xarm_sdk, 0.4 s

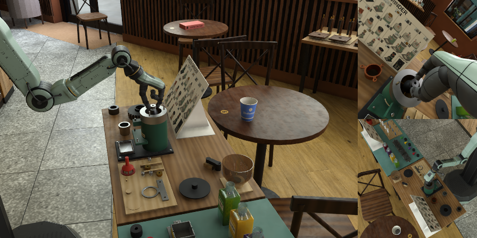R 662 -4 1017, -2 -1 -100, 100 6 -2, 10, tips 19 36 148, 21 76 150, 8 54 75, -13 52 67. Base. Camera 446 -1311 1680, 21 85 -49, 97 -25 -1
arm.set_servo_cartesian([662.3, -3.6, 1016.9, -178.8, 0.5, 93.7])
arm.set_gripper_position(75)
arm.move_thumb(19.3, 35.7, 148.1)
arm.move_index(20.7, 76.0, 149.9)
arm.move_middle(8.1, 54.0, 75.5)
arm.move_ring(-13.4, 52.1, 67.0)
base.move(0.0, 0.0, 0.0)

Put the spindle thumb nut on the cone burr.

arm.set_servo_cartesian([662.2, -3.1, 1016.8, -178.8, 0.6, 89.5])
arm.set_gripper_position(58)
arm.move_thumb(19.4, 35.8, 148.2)
arm.move_index(21.3, 75.0, 149.8)
arm.move_middle(8.1, 54.0, 75.4)
arm.move_ring(-13.4, 52.2, 67.0)
